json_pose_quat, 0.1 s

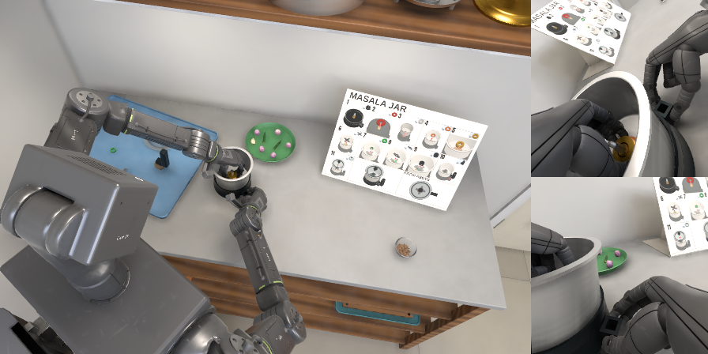R 524 130 24, 18 68 -71, 97 -25 0, 16, tips 12 23 104, 20 52 106, 5 52 105, -8 36 47, -18 35 43. L 538 206 53, -1 1 -100, -86 52 1, 24, tips 11 -21 104, 20 -59 106, 4 -58 105, -8 -34 50, -17 -33 45. Base. Camera 43 -269 1082, 45 31 -83, 62 -78 5
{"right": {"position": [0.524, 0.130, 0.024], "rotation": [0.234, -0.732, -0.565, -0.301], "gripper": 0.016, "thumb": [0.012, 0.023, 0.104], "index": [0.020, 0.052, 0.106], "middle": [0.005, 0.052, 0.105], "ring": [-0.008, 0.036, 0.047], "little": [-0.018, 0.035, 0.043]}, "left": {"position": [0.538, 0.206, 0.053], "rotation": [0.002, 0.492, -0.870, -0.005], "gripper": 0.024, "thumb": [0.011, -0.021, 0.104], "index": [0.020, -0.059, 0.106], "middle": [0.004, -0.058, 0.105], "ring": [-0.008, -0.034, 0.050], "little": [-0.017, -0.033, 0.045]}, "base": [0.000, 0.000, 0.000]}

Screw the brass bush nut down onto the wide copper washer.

{"right": {"position": [0.525, 0.131, 0.024], "gripper": 0.001, "thumb": [0.014, 0.041, 0.099], "index": [0.019, 0.043, 0.103], "middle": [0.005, 0.043, 0.101], "ring": [-0.008, 0.037, 0.047]}, "left": {"position": [0.540, 0.207, 0.053], "rotation": [-0.001, 0.370, -0.929, 0.000], "gripper": 0.009, "thumb": [0.015, -0.042, 0.098], "index": [0.018, -0.046, 0.103], "middle": [0.004, -0.047, 0.102], "ring": [-0.009, -0.035, 0.048], "little": [-0.017, -0.034, 0.044]}}
